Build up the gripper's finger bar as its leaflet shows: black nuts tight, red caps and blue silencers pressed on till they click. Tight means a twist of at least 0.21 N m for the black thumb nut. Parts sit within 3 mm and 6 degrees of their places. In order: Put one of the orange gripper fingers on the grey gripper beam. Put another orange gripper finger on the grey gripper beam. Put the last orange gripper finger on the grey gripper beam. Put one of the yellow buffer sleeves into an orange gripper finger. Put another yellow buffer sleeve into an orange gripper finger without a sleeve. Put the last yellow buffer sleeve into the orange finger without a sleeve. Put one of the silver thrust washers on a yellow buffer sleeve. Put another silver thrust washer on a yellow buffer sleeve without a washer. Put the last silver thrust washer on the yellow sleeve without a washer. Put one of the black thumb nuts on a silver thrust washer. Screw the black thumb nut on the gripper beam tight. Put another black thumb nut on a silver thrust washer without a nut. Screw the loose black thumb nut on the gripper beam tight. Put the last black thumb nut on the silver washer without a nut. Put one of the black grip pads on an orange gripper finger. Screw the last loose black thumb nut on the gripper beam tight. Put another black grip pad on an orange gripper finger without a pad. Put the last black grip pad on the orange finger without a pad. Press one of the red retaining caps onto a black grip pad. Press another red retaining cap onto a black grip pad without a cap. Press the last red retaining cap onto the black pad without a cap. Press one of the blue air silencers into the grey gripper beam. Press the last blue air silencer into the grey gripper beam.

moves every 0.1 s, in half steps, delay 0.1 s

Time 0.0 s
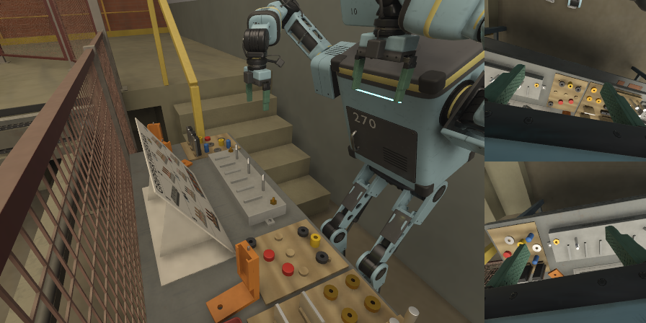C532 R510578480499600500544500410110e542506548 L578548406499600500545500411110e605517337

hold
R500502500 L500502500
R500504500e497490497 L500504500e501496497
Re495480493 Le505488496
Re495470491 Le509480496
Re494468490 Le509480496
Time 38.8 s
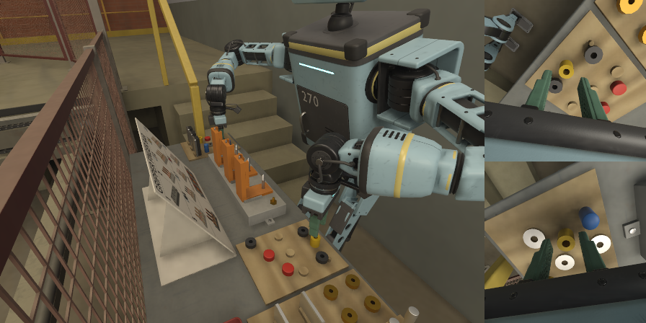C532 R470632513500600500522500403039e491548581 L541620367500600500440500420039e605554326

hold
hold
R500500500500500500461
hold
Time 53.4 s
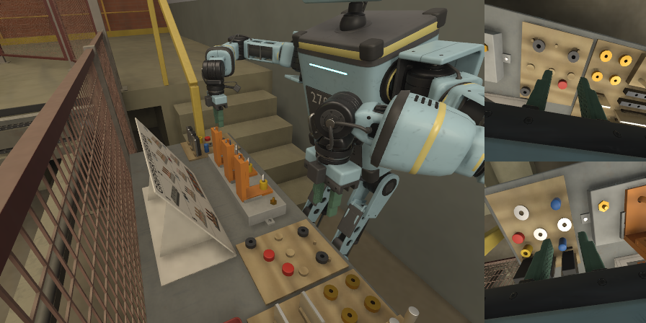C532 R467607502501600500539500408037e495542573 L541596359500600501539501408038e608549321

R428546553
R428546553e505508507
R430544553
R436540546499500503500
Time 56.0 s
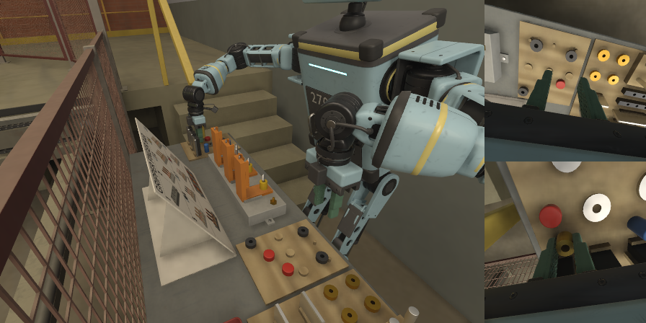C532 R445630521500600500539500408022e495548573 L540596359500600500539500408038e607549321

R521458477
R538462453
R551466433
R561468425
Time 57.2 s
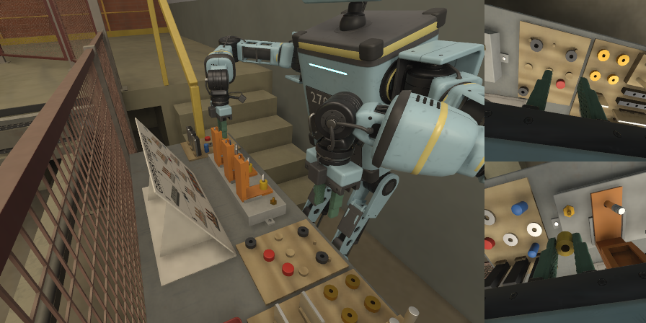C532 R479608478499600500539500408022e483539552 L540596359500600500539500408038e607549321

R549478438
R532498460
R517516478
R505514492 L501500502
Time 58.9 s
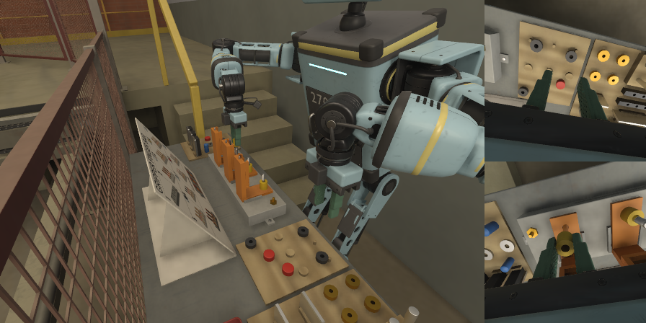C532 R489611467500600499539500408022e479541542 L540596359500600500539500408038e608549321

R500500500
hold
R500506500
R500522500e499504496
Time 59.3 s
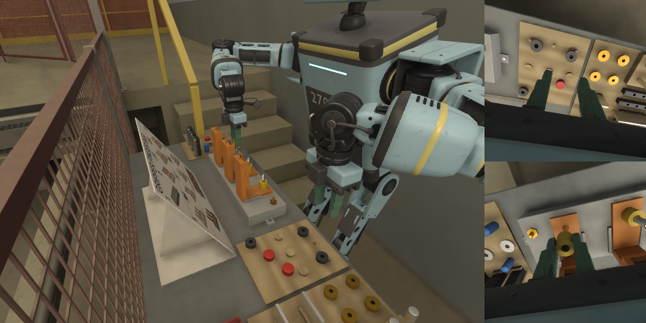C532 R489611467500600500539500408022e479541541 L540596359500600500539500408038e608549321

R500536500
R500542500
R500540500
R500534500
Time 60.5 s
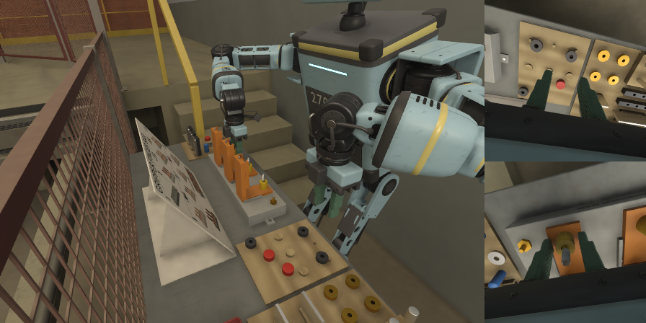C532 R489622467500600500539500408037e479547540 L540596359500600500539500408038e607549321

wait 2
R500470500
R498436501
R497414503e506450515
R495410510
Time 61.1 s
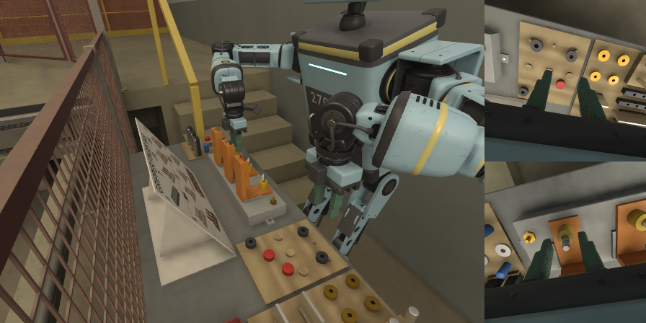C532 R488611467500600500539500408037e479540542 L540596359500600500539500408038e607549321

R491428521
R484460530500500500511
R472500543
R464530557
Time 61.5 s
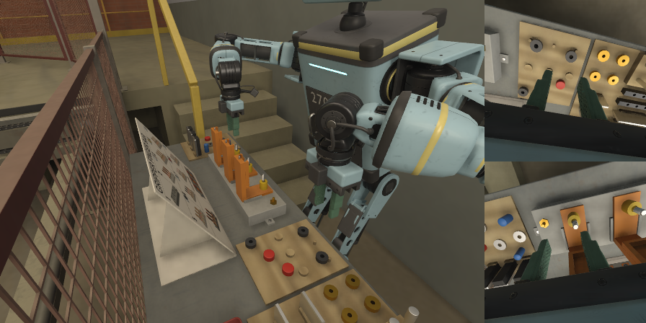C532 R485601473500600500539500408048e482537550 L540596359500600500539500408038e608549321

R459550565
R452558570e527524558
R448560571e529522558
R451556568e527522548
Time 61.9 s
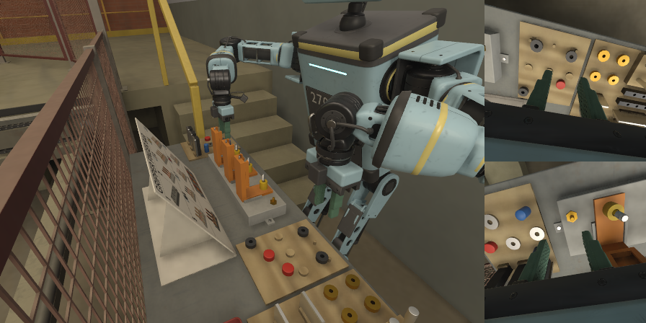C532 R475613488500600500539500408048e488542562 L540596359500600500539500408038e608549321

R461546556
R470532539
R481522524
R487514516
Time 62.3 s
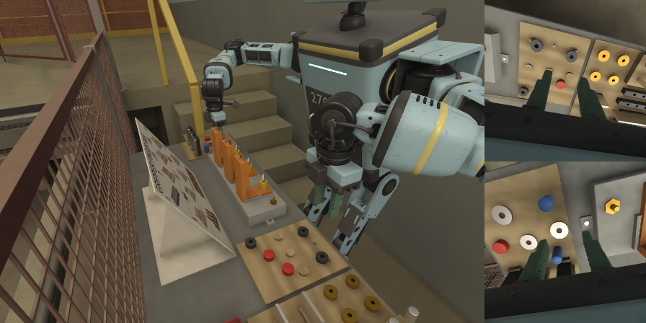C532 R468621498500600500539500408048e491545568 L540596359500600500539500408038e608549321

R495506508
hold
hold
hold
R497516499
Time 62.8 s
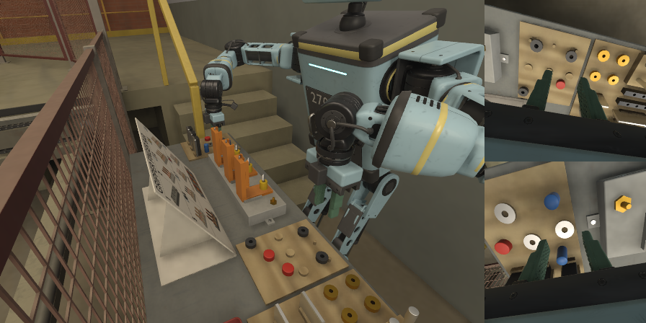C532 R467622499500600500539500408048e492546569 L540596359500600500539500408038e607549321

R498534501
R498546501
R498548501
R500542500
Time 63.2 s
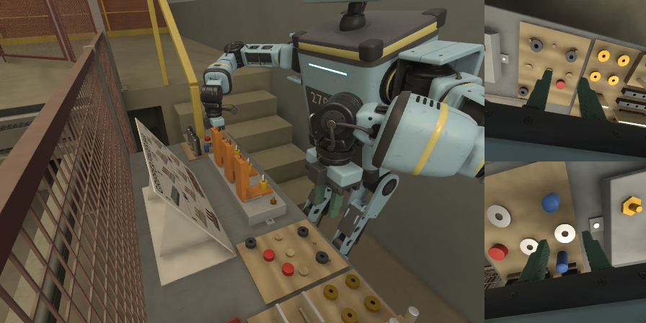C532 R467629499500600500539500408048e491549567 L540596359500600500539500408038e607549321

R500530500
R500516500
hold
hold
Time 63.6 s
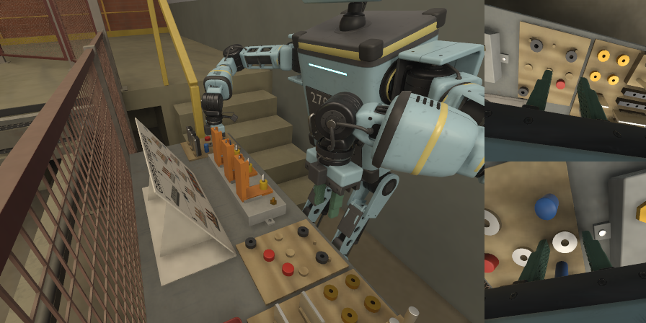C532 R467635499500600500539500408048e490551566 L540596359500600500539500408038e607549321

R500500500500500500460
R500500500500500500460
R500500500500500500460
hold
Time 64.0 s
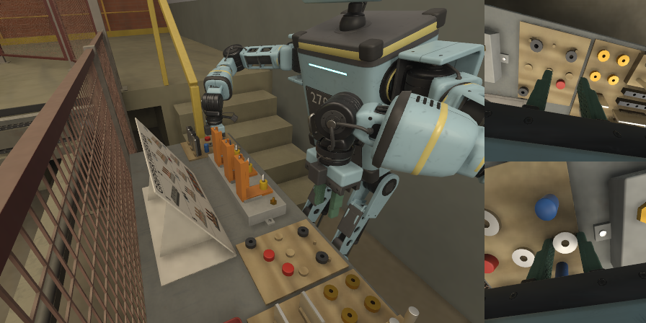C532 R467635499500600500539500408033e490551566 L540596359500600500539500408038e607549321

hold
hold
R500484500e501486502
R502464499
R500434496
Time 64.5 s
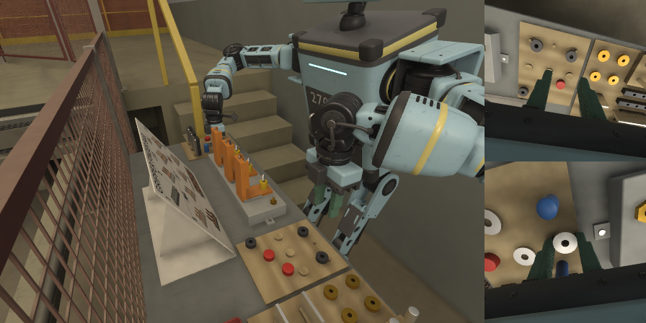C532 R467631499499600500539500408033e491549567 L540596359500600500539500408038e608549321

R505416492
R513408478
R522414462
R531434441e476468460
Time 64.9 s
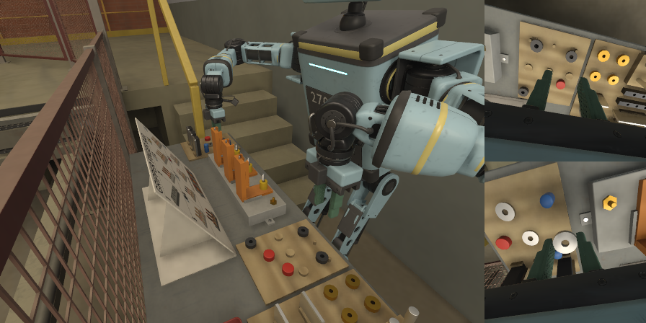C532 R470612494499600500539500408033e491543567 L540596359500600500539500408038e608549321

R539454423e467470442
R544474414e463480431
R547488409e463488420
R548496409
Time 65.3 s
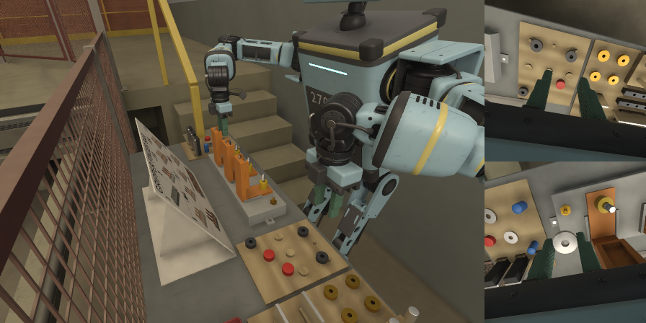C532 R479606476500600500539500408033e483538552 L540596359501600500539500408038e607549321

R548496409
R549500410
R548500409e482494402
R548500409
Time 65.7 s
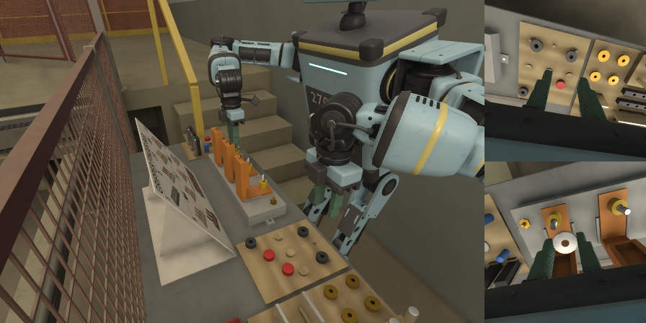C532 R489605456500600500539500408033e478537531 L540596359500600500539500408038e607549321

R547498409
R547498409
R548498409e508498398
R548498409e515498400
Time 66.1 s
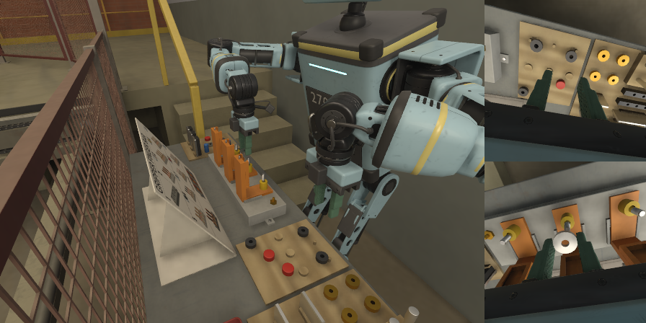C532 R500605436500600500539500408033e478537508 L540596359500600500539500408038e607549321

R547498409e521502404
R542500420e525504415
R536504433e524506429
R523514455e516510453
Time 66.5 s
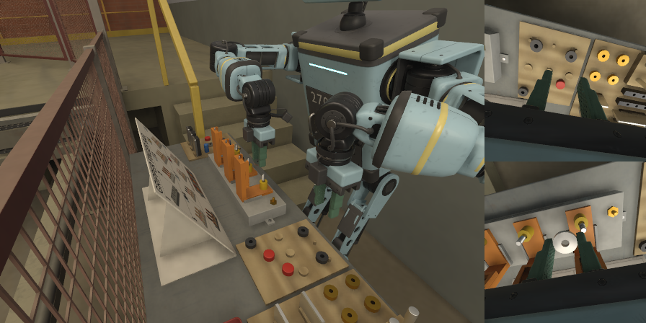C532 R509605418499600500539500408033e483538489 L540596359500600500539500408038e608549321

R512524476
R503516492
hold
hold
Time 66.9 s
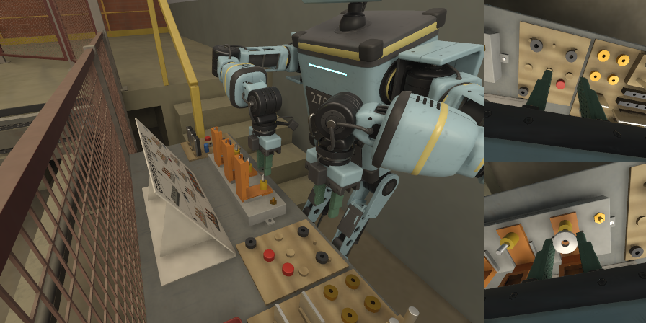C532 R511608415499600500539500408033e484540486 L540596359500600500539500408038e607549321

hold
R500500500
R497504499
R497508497
R497512497
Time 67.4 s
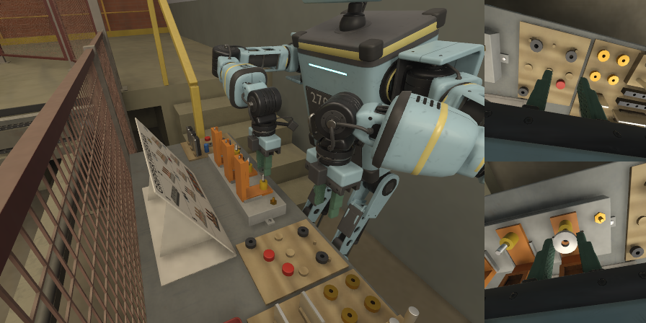C532 R510609415499600500539500408033e484541486 L540596359500600500539500408038e607549321

R497512499
R500512500
R500510500
R500510500
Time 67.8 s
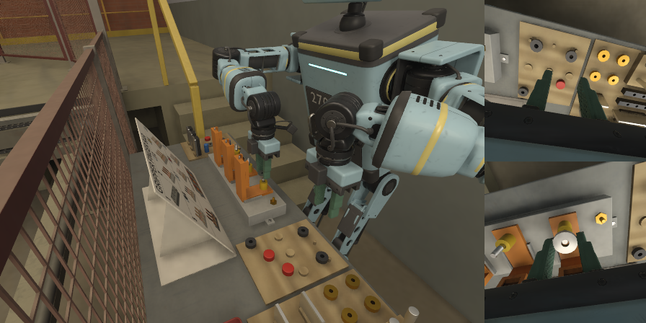C532 R510612415499600500539500408033e484542486 L540596359500600500539500408038e607549321

hold
hold
hold
R500512500
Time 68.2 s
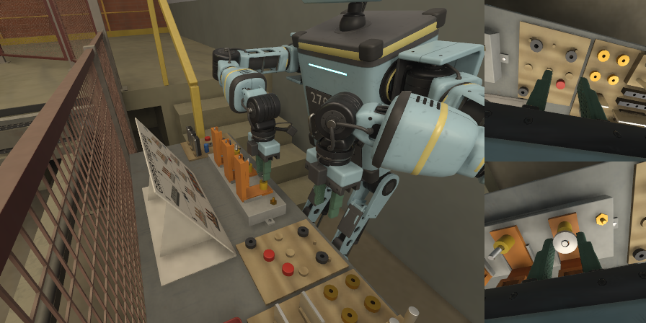C532 R510613415499600500539500408033e484543486 L540596359500600500539500408038e607549321

R500524500
R500526500
R500520500
hold
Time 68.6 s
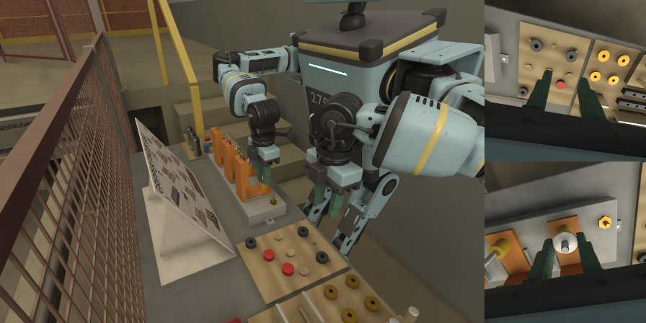C532 R510617415499600500539500408033e484546485 L540596359500600500539500408038e607549321

hold
hold
R500502500500500500514
hold
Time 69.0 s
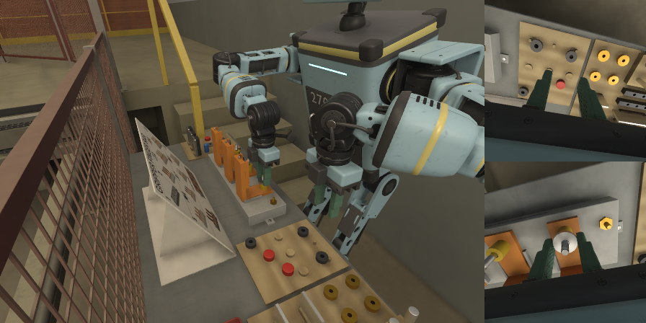C532 R510618415499600500539500408043e484546485 L540596359500600500539500408038e607549321

R500500500
hold
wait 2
R500480500 L496518512500496500506
R499460503 L490536525500492500500
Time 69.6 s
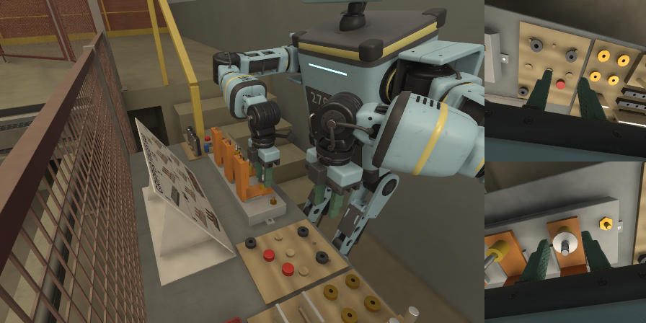C532 R510618415499600500539500408047e484545485 L540596359500600500540500408038e607550321

R496440512e495460515 L487556539500488500500
R495432526e492454529 L484568549501486502500
R489446545e486466546 L482574554501486502500
R485474566e480482565 L483570551498486501500
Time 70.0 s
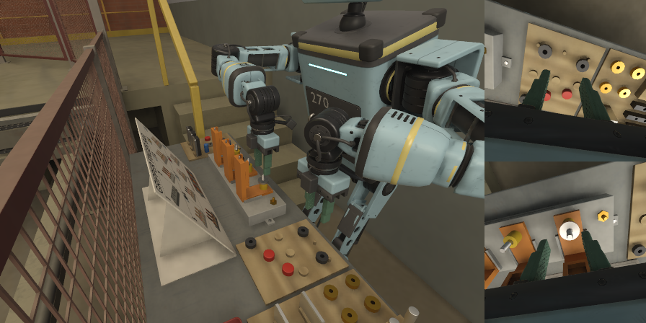C532 R509604418499600499539500408047e482537492 L537609368500600500548500412044e598556322

R477500586e476496582 L487556539500488500500
R475512597e478500594 L491536527500492500500
R477520601e482506599 L497518514500496500500
R477518601e490506602
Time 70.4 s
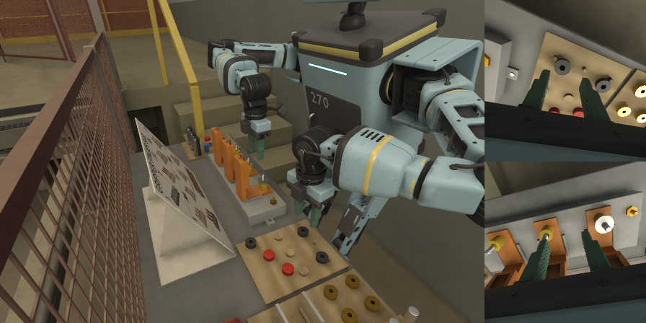C532 R504605438499600499539500408047e477537512 L535620376501600500554500416044e592561324

R476518599e497510604
R473518598e504508606 L499500498
R470520599e512510609
R467520598e520510608
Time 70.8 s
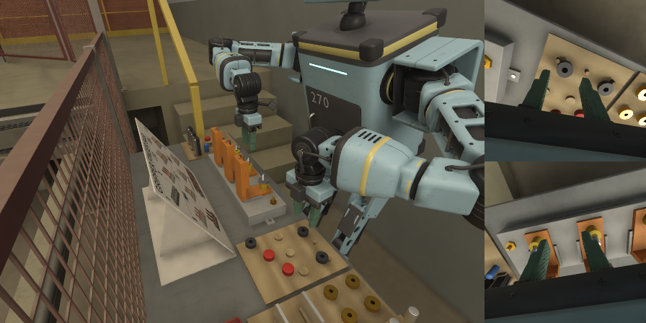C532 R499609459500600499539499408047e478539535 L535620376500600500555500416044e592561324

R464518597
R462518596
R461518594
R459520593
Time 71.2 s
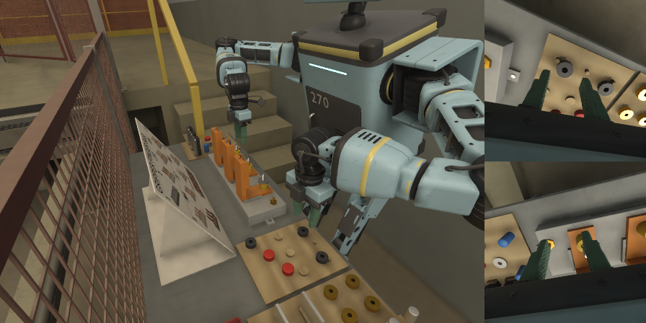C532 R491613481500600499539500408047e486542559 L535620376500600500555500416044e592561324

R454520593e553508587
R453518591e555506577
R452516591e557510570
R452518591e555510560
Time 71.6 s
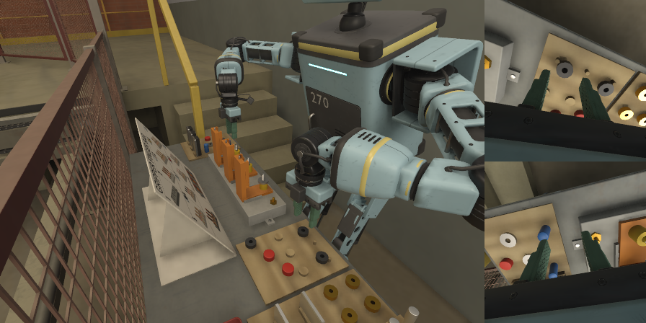C532 R481617501500600500539500408047e498544576 L535620376500600500555500416044e592561324

R453520589
R455516584 L500498500
R465514565
R474508544
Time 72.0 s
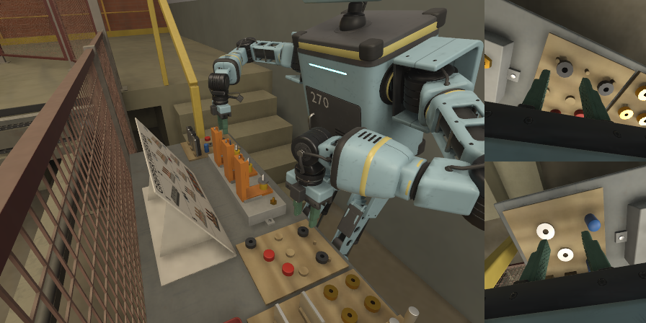C532 R471621520500600500539500408047e508546586 L535620376500600500555500416044e592561324

R487504522
hold
R500500500
hold
R500504500
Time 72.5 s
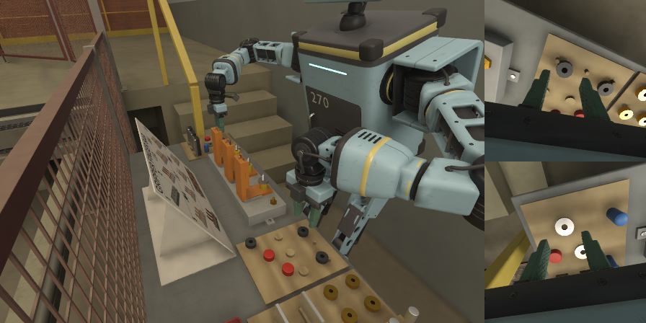C532 R469621524500600500539500408047e509546587 L535620376500600500555500416044e592561324

R502518499
R504534500
R503544503
R501548502
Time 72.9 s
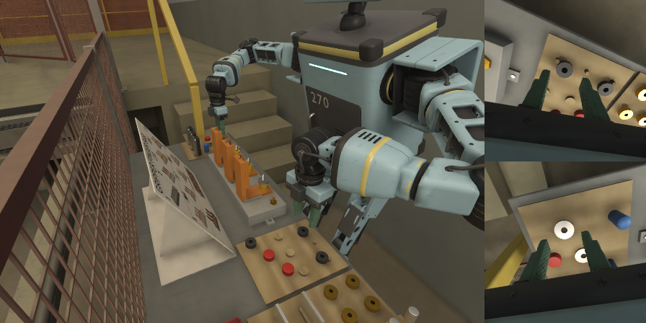C532 R470627524500600500539500408047e508548586 L535620376500600500555500416044e592561324

R500540500
R502528499
R500516500
R500504500
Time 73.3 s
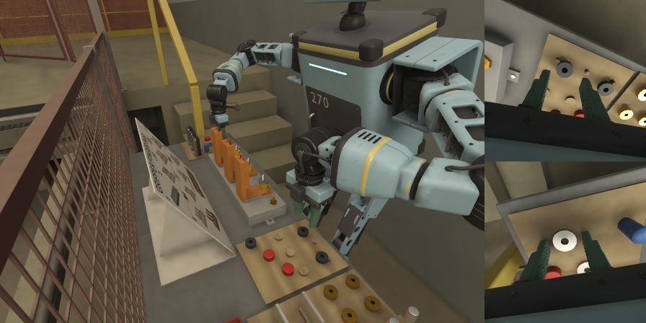C532 R470634525500600500539500408047e507549585 L535620376500600500555500416044e592561324

hold
R500500500500500500460
R500500500500500500460
R500500500500500500463
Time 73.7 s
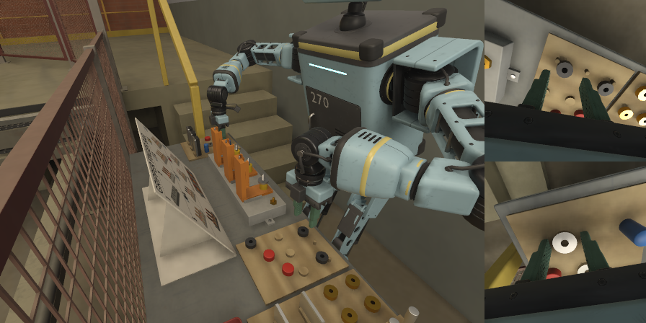C532 R470635525500600500539500408031e507549585 L535620376500600500555500416044e592561324

hold
hold
hold
R500484500
R502464499
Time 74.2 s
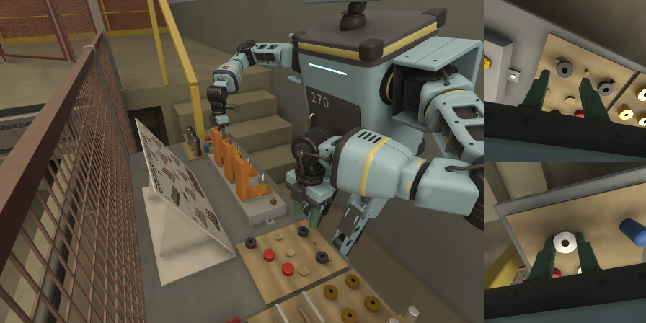C532 R470633525500600500539500408030e507549585 L535620376500600500555500416044e592561324

R503436492
R505414481e503478503
R515414460
R522430440
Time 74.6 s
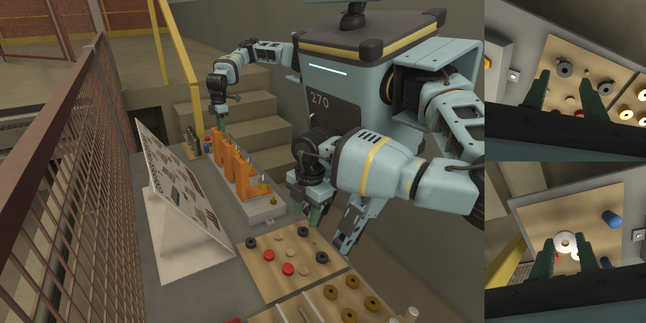C532 R471617520499600500539500408030e508545586 L535620376500600500555500416044e592561324

R529454420
R533472406
R533484402
R536490403e439480425
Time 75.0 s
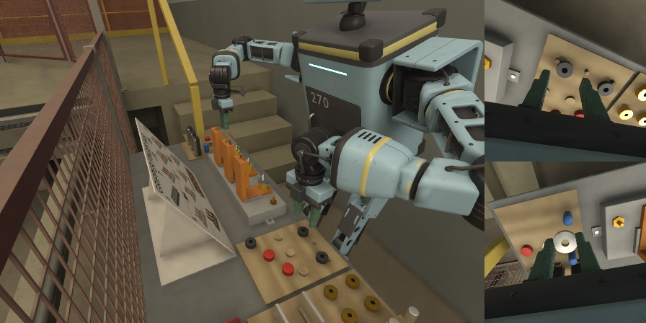C532 R478610501500600501539501408030e496542574 L535620376500600500555500416044e592561324

R535492401e441480418
R535490401e445484407
R536492403e451488405
R535490401e458488401
